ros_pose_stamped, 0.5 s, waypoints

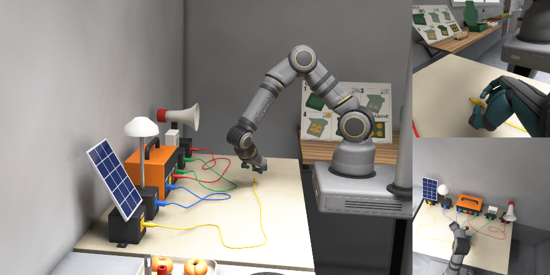R 387 -68 54, 34 -63 -70, -94 -21 -27, 10, tips 15 23 91, 15 56 92, 6 36 63. Base. Camera 326 1550 579, 13 -96 -25, -99 -14 1
pose: {position: {x: 0.3866, y: -0.0678, z: 0.0538}, orientation: {x: 0.685, y: -0.616, z: 0.366, w: 0.130}}
gripper: {position: 0.0103}
thumb: {thumb_x: 0.0147, thumb_y: 0.0231, thumb_z: 0.0906}
index: {index_x: 0.0148, index_y: 0.0556, index_z: 0.0920}
middle: {middle_x: 0.0056, middle_y: 0.0363, middle_z: 0.0626}
base: {forward: 0.0000, left: 0.0000, turn_left: 0.000}

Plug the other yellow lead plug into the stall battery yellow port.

pose: {position: {x: 0.3501, y: -0.0558, z: 0.0324}, orientation: {x: 0.712, y: -0.589, z: 0.296, w: 0.242}}
thumb: {thumb_x: 0.0147, thumb_y: 0.0231, thumb_z: 0.0900}
index: {index_x: 0.0144, index_y: 0.0563, index_z: 0.0920}
base: {forward: 0.0001, left: 0.0001, turn_left: 0.000}
